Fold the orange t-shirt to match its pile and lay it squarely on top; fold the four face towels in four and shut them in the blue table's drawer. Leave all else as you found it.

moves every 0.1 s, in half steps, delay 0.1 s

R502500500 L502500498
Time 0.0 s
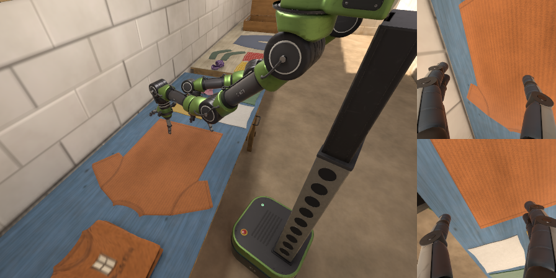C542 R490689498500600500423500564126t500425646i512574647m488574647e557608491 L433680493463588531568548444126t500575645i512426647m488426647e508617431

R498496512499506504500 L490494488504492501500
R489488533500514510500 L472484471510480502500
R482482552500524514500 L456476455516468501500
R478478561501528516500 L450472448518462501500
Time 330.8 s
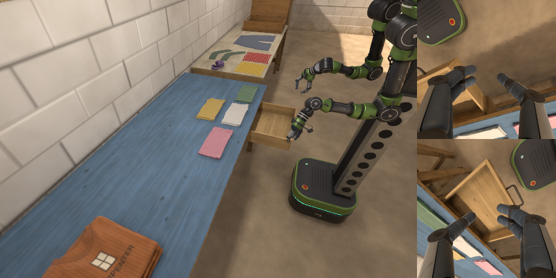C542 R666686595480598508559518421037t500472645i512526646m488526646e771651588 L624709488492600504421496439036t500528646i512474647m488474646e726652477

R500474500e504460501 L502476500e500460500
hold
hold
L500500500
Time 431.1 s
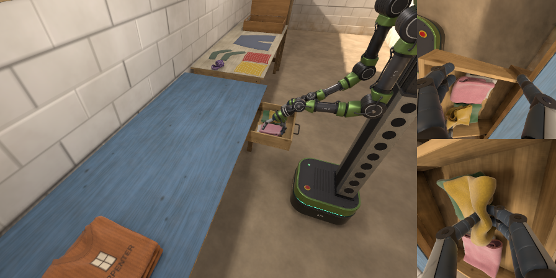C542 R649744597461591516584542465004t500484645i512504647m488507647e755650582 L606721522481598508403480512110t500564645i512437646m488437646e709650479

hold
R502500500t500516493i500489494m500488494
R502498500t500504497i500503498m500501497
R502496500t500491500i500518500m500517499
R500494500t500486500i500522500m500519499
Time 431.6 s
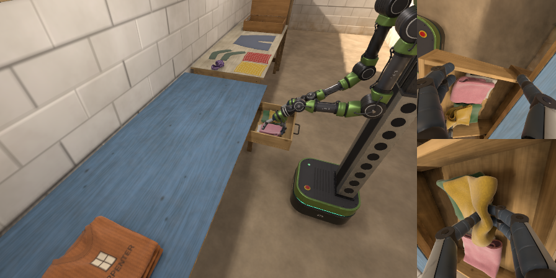C542 R649744597461591516584542465011t500483644i512510646m488512647e755650582 L606721522481598508403480512110t500564645i512437646m488437646e709650479

R502494500t500485501i500523500m500520500
R502494498t500491501i500512500m500511500
R502488498t500497500i500504500m500504500
R502480498
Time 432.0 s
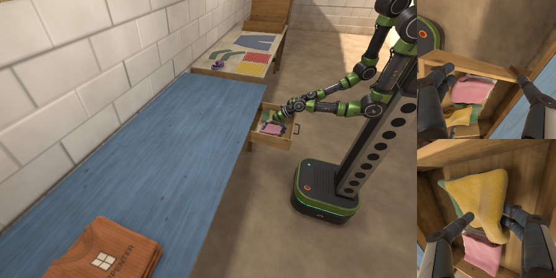C542 R649743597461591516584542466044t500469646i512530647m488530647e756650582 L606721522481598508403480512110t500564645i512437646m488437646e709650479

R504474499t500501500
R505472497500500498500
R507472497
R505472497
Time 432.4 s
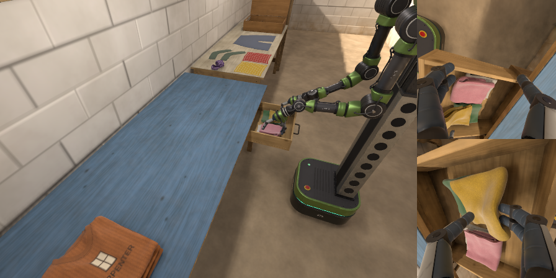C542 R650738597462591516584542465043t500470646i512529647m488529647e760650582 L606721522481598508403480512110t500564645i512437646m488437646e709650479

R506474499
R507472497
R509462491
R515450484500500502500
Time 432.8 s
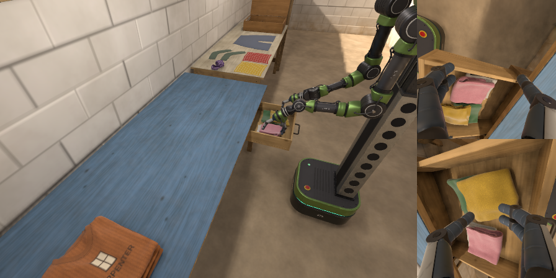C542 R651732596462591516584541465042t500470646i512529647m488529647e764649583 L606721522481598508403480512110t500564645i512437646m488437646e709650479

R520444479
R520440475501500504500
R520440475
R520444477501500504500
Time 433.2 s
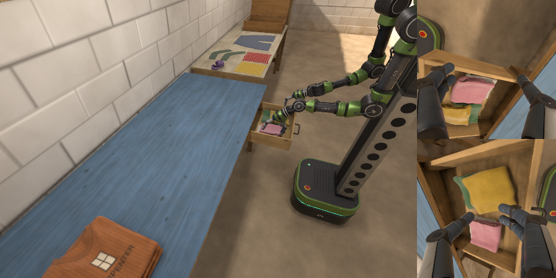C542 R654722592460590517584543466042t500470646i512529647m488529647e771648584 L606721522481598508403480512110t500564645i512437646m488437646e709650479

R513462484
R507482491
hold
hold
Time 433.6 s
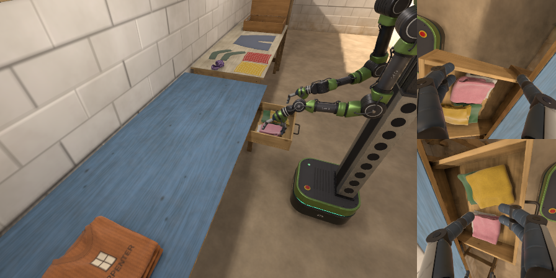C542 R656717590459590517583544466042t500470646i512529647m488529647e774647586 L606721522481598508403480512110t500564645i512437646m488437646e709650479

hold
L510500512499504504500t500491500i500510500m500509500
L519498523501506506500t500488500i500513500m500512500
L527498533501508508500t500488500i500513500m500512500
L529498535501508508500t500488500i500513500m500512500
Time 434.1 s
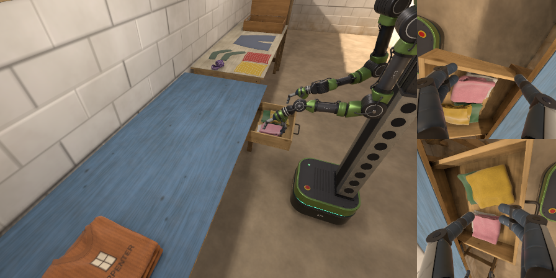C542 R656717590459590517583544466042t500470646i512529647m488529647e774647586 L607721524479597509404478514092t500555645i512447646m488446646e711650478

L529498535501510508500t500488500i500513500m500512500
L529498535501510508500t500488500i500513500m500512500
L529498535501508508500t500488500i500512500m500512500
L529498535501508508500t500498500i500502500m500502500
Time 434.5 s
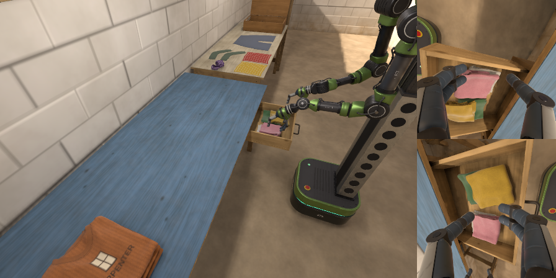C542 R656717590459590517583544466042t500470646i512529647m488529647e774647586 L612720530474596510406473519063t500541646i512461646m488460646e713650476

L529498535501508508500t500493499i500506500m500506500
L529498537501508506500t500499500i500500501m500501500
L529498537501508506500t500493499i500505500m500505500
L527498535501508506500t500498500i500502500m500503500
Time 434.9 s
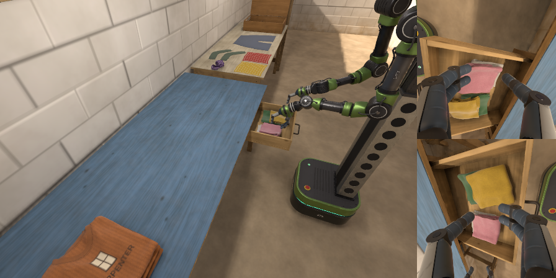C542 R656717590459590517583544466042t500470646i512529647m488529647e774647586 L617720537470595511408469523053t500535645i512466647m488465647e714650474

L526506530501508508500t500495499i500504499m500504499
L524514528501508506500t500500501i500501500m500501500
L524520526501506506500
L524520526501506504500
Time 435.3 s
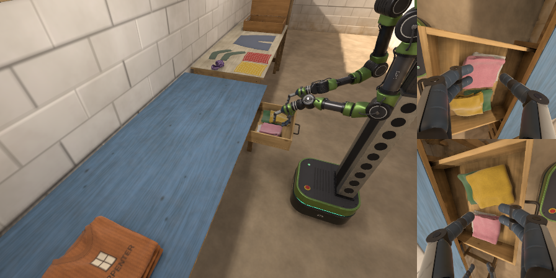C542 R656717590459590517583544466042t500470646i512529647m488529647e774647586 L621720542467594513411465527046t500532645i512469646m488468646e714650473

L524522526501506504500i500499500
L524522526499506504500
L522522526499506506500
L522520526499506506500
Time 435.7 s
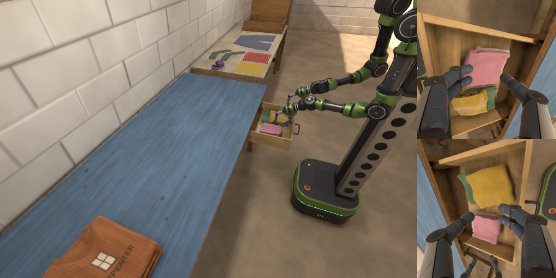C542 R656717590459590517583544466042t500470646i512529647m488529647e774647586 L625724547465593514413462530048t500533646i512468646m488467646e713650473

L522520526501506506500
L522520526501506504500
L522522526501504504500
L523522524499504504500
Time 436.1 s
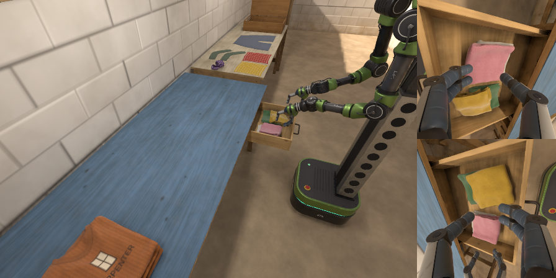C542 R656717590459590517583544466042t500470646i512529647m488529647e774647586 L629727551462591515415459533048t500533646i512468646m488467647e712650473

L518528517499504504500
L513534510
L510540504
L508540501
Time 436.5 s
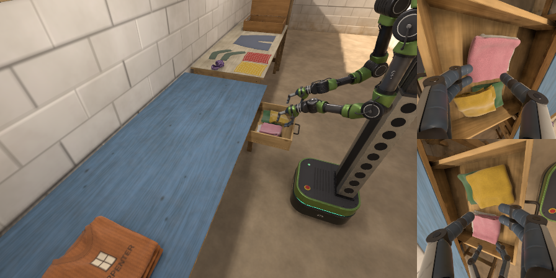C542 R656717590459590517583544466042t500470646i512529647m488529647e774647586 L632732554461591516417457535048t500533646i512468646m488467647e710650475

L508540501
L506536501
L504526499
L502514498
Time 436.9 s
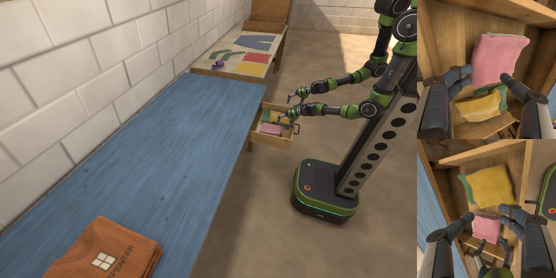C542 R656717590459590517583544466042t500470646i512529647m488529647e774647586 L633738554461591516417457535048t500533646i512468646m488467647e709650477

hold
hold
hold
L498516502
L495530503
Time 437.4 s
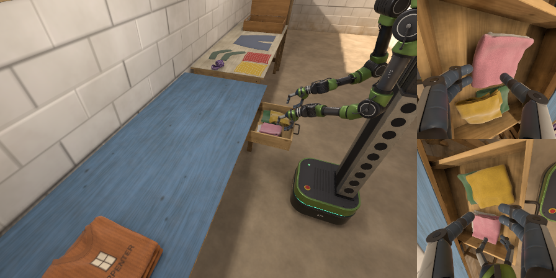C542 R656717590459590517583544466042t500470646i512529647m488529647e774647586 L633739554461591516417458535048t500533646i512468646m488468647e708650478

L493542505500498498500
L493542505
L493536503
L496528501
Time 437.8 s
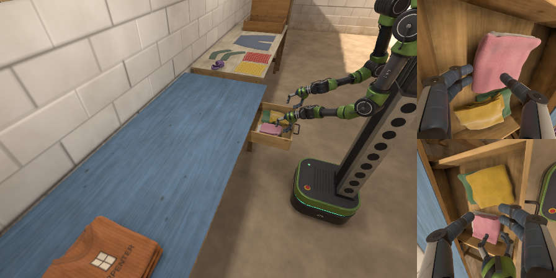C542 R656717590459590517583544466042t500470646i512529647m488529647e774647586 L632746555461591516416458535048t500533646i512468646m488468647e705650483

L496520501
L496518501
L496518501
L496518501
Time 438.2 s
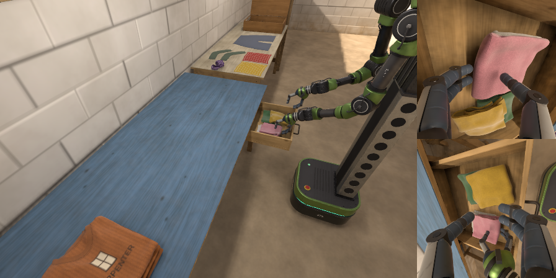C542 R656717590459590517583544466042t500470646i512529647m488529647e774647586 L631749555461591516416458535048t500533646i512468646m488468647e703650486

L498514500
hold
hold
hold
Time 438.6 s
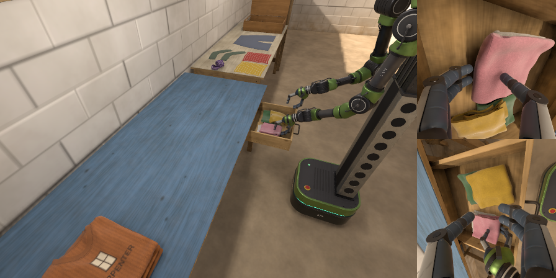C542 R656717590459590517583544466042t500470646i512529647m488529647e774647586 L630751556461591516416458535048t500533646i512468646m488467647e702650488

Lt500495500i500504500m500504500
Lt500494500i500505500m500505500
Lt500494500m500505500
Lt500494500i500505500m500505500
Lt500494500i500505500m500505500
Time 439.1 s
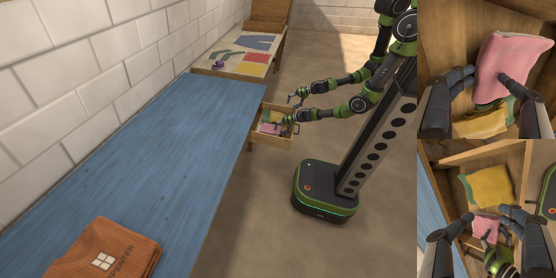C542 R656717590459590517583544466042t500470646i512529647m488529647e774647586 L630751556461591516416458535038t500527646i512472646m488472647e702650488

Lt500494500i500505500m500505500
Lt500494500i500505500m500505500
Lt500494500i500505500m500505500
Lt500494500i500505500m500505500
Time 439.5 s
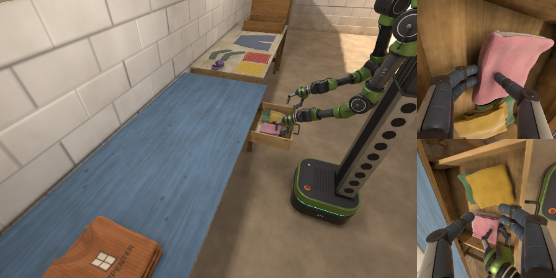C542 R656717590459590517583544466042t500470646i512529647m488529647e774647586 L630751556461591516416458534025t500520646i512478646m488478647e702650488

Lt500494500i500505500m500505500
Lt500494499i500505500m500505500
Lt500494499i500505500m500505500
Lt500494500i500505500m500505500
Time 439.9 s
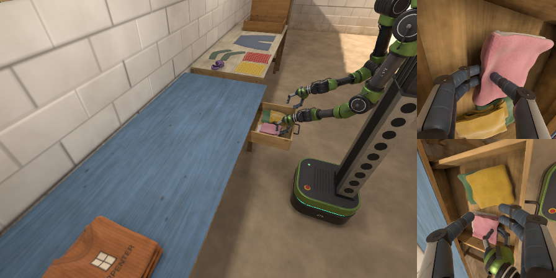C542 R656717590459590517583544466042t500470646i512529647m488529647e774647586 L630751556461591516416458534013t500513646i512483647m488484647e702650488

Lt500495500i500505500m500505500
Lt500494500i500506500m500505500
Lt500493499i500506499m500506499
Lt500498499i500507499m500507499
Lt500498498i500508499m500508499
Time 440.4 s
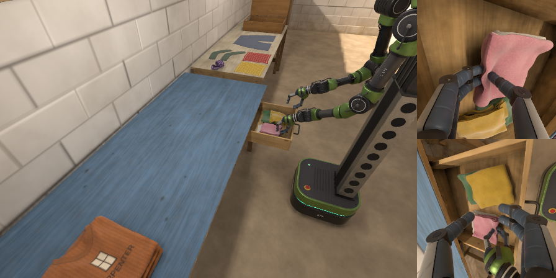C542 R656717590459590517583544466042t500470646i512529647m488529647e774647586 L630751556461591516416458535007t500510647i512486648m488487648e702650488

Li500503499
Lm500508498
Lm500508498
Li500504498m500504498
Lt500489495i500510496m500508496
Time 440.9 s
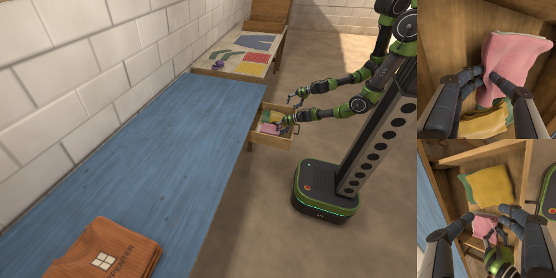C542 R656717590459590517583544466042t500470646i512529647m488529647e774647586 L630751556461591516416458535004t500512646i512490647m488491647e702650488

Lt500483492i500514494m500513494
Lt500479489i500516493m500516492
Lt500480490m500516493
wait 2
L502492500
L504484499502500502500
L507476497
L509476495
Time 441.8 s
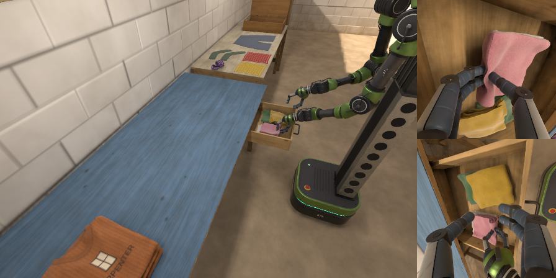C542 R656717591459590517583544466042t500470646i512529647m488529647e774647586 L631749556461591516416458534004t500512646i512490647m488491647e703650485

L509474497
L507474497
L507474497502500502500
L505476497
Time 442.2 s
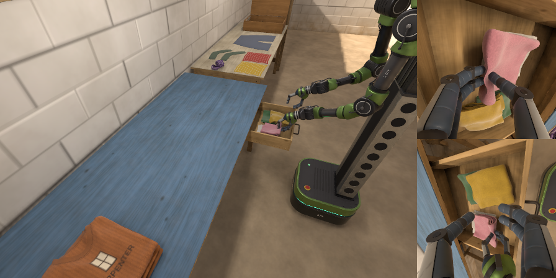C542 R656717590459590517583544466042t500470646i512529647m488529647e774647586 L632744555460590517416457534004t500512646i512490647m488491647e706650481

L505484497
hold
hold
hold
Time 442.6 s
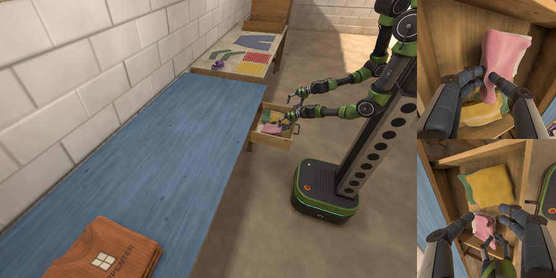C542 R656717590459590517583544466042t500470646i512529647m488529647e774647586 L632742555460590517417456534004t500512646i512490647m488491647e707650479

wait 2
L500508500
L500512500
L498518502
L498516502
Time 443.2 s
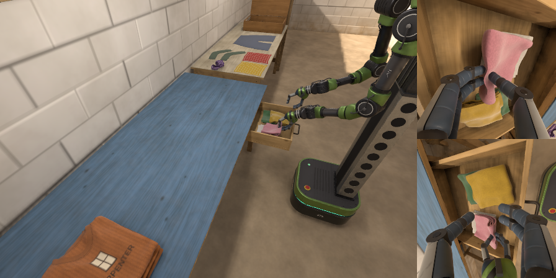C542 R656717590459590517583544466042t500470646i512529647m488529647e774647586 L632743555460590517417456534004t500512646i512490647m488491647e707650480

L498514502
hold
L500504498
hold
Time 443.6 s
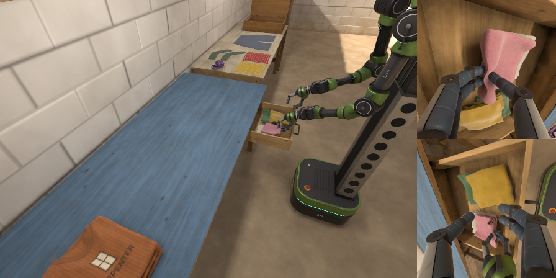C542 R656717590459590517583544466042t500470646i512529647m488529647e774647586 L632745555460590517417456534004t500512646i512490647m488491647e706650482

hold
L502500500t500484492i500512495m500513494
L502498500t500497497i500500499m500500498
L502494500t500513499i500486500m500485499
L502494498t500518500i500482500m500481500
L502494498t500519500i500482500m500480500
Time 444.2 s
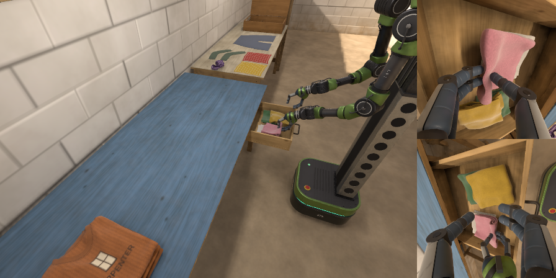C542 R656717590459590517583544466042t500470646i512529647m488529647e774647586 L632744555460590517417456534024t500522645i512480647m488480646e706650481

L500494498t500509500i500490500m500490500
L502488498i500497500m500497500
L502480498
L504474499498500500500t500499500
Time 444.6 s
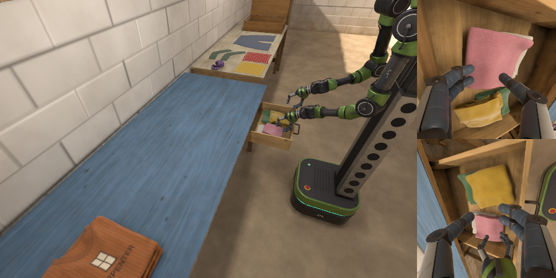C542 R656717590459590517583544466042t500470646i512529647m488529647e774647586 L632742555460590517417456534043t500531645i512471647m488471647e707650479

L504472499498500498500
L506474499
L504474499
L504474499
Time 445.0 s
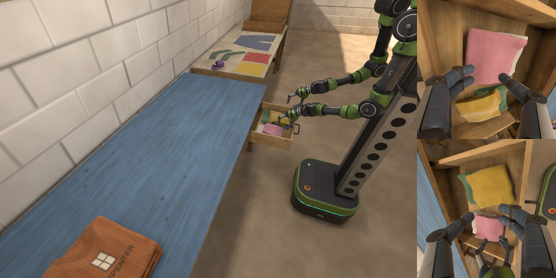C542 R656717590459590517583544466042t500470646i512529647m488529647e774647586 L633737555461590516416457534042t500530645i512471647m488471647e709650476

L505470497
L506462491500500498500
L505450483
L506444477498500498500
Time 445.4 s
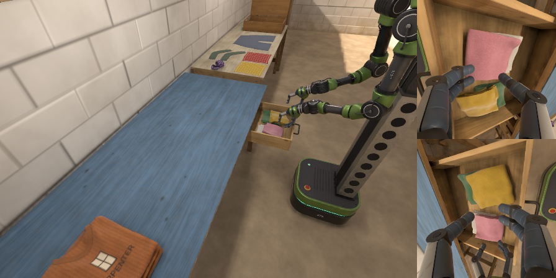C542 R656717590459590517583544466042t500470646i512529647m488529647e774647586 L634730553461591516416458534042t500530645i512471647m488471647e712650472

L506440475
L506440473
L506442475500500498500
L505460483
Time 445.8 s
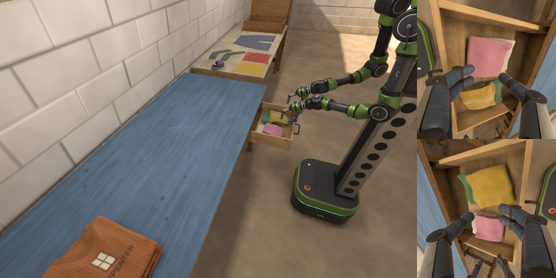C542 R656717590459590517583544466042t500470646i512529647m488529647e774647586 L635719549462591516416459535042t500530645i512471647m488471647e716649466

hold
hold
hold
R515496482503500505500t500504500i500496500m500496500 L494496471501490496500
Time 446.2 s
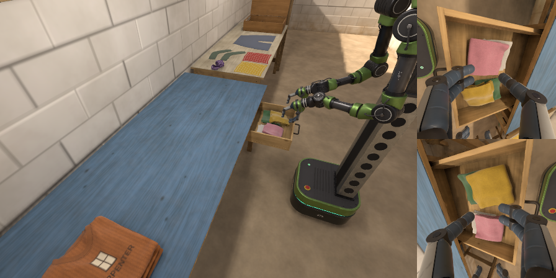C542 R656717590459590517583544466042t500470646i512529647m488529647e774647586 L635717548463591516415460535042t500530645i512471647m488471647e718648464

R528488462506500511500t500505500i500495500m500495500 L491488442501482492500
R541482448507500517500t500502500i500499500m500499500 L487482417502474488500
R543478444507500519500t500505499i500496499m500497499 L487480413502472486500
R543480444507500519500t500501500i500498500m500498500 L485480413502472486500
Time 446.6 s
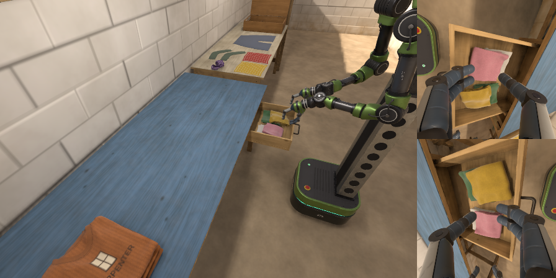C542 R661714583452586520579552467035t500474645i512525646m488526646e778645592 L633714536467593513409465523042t500530645i512471647m488471647e723647462

R541480446507500519500t500504499i500497499m500497499 L485482415504472486500
R541482446507500517500t500507498i500495499m500495499 L485482413504472486500
R541480446507500517500t500499500i500501500m500500501 L485482413502472486500
R541480444507500517500t500497501i500502501m500501501 L486482411502472488500
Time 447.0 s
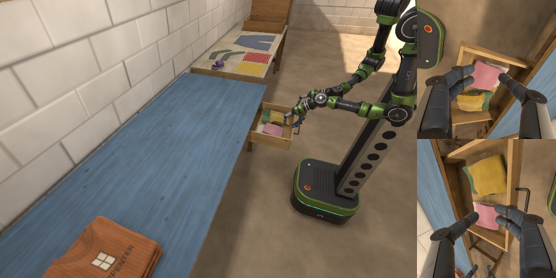C542 R668710574443579524573562470026t500479644i512522646m488522646e776644603 L631710521473596510404472506042t500530645i512471647m488471647e730646463

R541480444507500517500 L485480413502472488500
R541482444507500517500 L485480413502472488500
R541482446507500517500 L485482413502472486500
R541482446507500517500 L485482413502472486500
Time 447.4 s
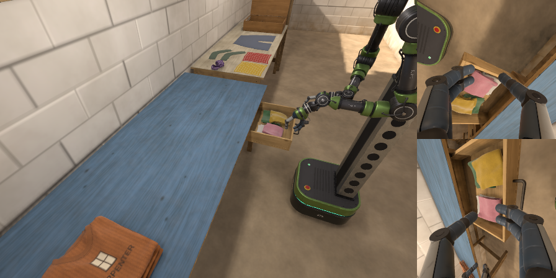C542 R675706564435570528565571473032t500475645i512524647m488524647e767645609 L628707506479597508403480490042t500530645i512471647m488471647e735645468

R539484447505500517500 L487482417502474486500
R528490462504500511500 L491488442501482492500
L494494471501490496500
L499500492
